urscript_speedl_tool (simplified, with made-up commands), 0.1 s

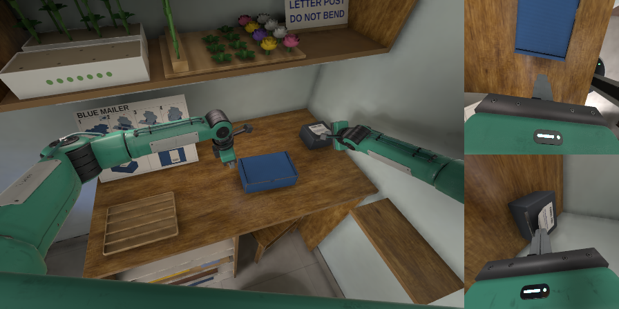R 426 632 664, -5 63 77, -18 -76 62, 0. L -2 610 472, 20 98 3, 20 -1 -98, 0. Base. Camera 743, 0 76 65, 100 0 0

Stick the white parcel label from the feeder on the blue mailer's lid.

right: speedl(in_tool([-0.002, 0.152, -0.022, 0.00, 0.00, 0.00]), a=5)
right: rq_move(255)
left: speedl(in_tool([0.000, -0.003, 0.002, 0.00, 0.00, 0.00]), a=5)
left: rq_move(255)
set_base([0.000, 0.000, 0.00])
